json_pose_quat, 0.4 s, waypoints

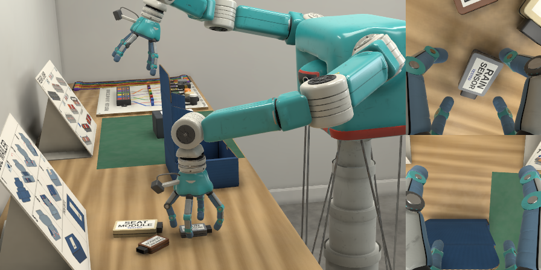R 627 -28 1124, 42 3 -91, -59 -75 -30, 126, tips 0 -73 123, 73 0 123, 0 73 123, -72 0 123. L 519 436 825, 0 0 -100, 94 -34 0, 83, tips 0 48 123, 48 0 123, 0 -48 123, -48 0 123. Base. Camera 629 1724 1372, -10 -96 -26, -99 12 -4
{"right": {"position": [0.627, -0.028, 1.124], "rotation": [0.091, -0.914, 0.344, -0.195], "gripper": 0.126, "thumb": [0.000, -0.073, 0.123], "index": [0.073, 0.000, 0.123], "middle": [0.000, 0.073, 0.123], "ring": [-0.072, 0.000, 0.123]}, "left": {"position": [0.519, 0.436, 0.825], "rotation": [0.001, -0.820, -0.573, 0.000], "gripper": 0.083, "thumb": [0.000, 0.048, 0.123], "index": [0.048, 0.000, 0.123], "middle": [0.000, -0.048, 0.123], "ring": [-0.048, 0.000, 0.123]}, "base": [0.000, 0.000, 0.000]}

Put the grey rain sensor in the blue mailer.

{"right": {"thumb": [0.000, -0.072, 0.123], "ring": [-0.073, 0.000, 0.123]}, "left": {"position": [0.526, 0.430, 0.828], "rotation": [0.002, -0.912, -0.410, 0.001], "index": [0.049, 0.000, 0.123]}}
